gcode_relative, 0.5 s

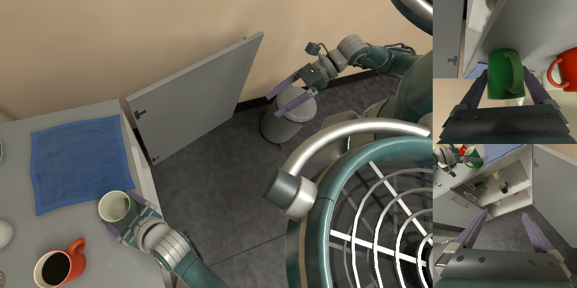R 295 -101 926, 43 62 -65, 49 -77 -41, 80. L 514 348 839, 76 -5 -64, 6 100 0, 72. Camera 329 334 1475, 8 -39 -92, -87 -48 13

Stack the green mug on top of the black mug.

T2 G91 G1 X-20.3 Y-45.7 Z24.8 A0.1 B0.1 C-6.6 S62.0
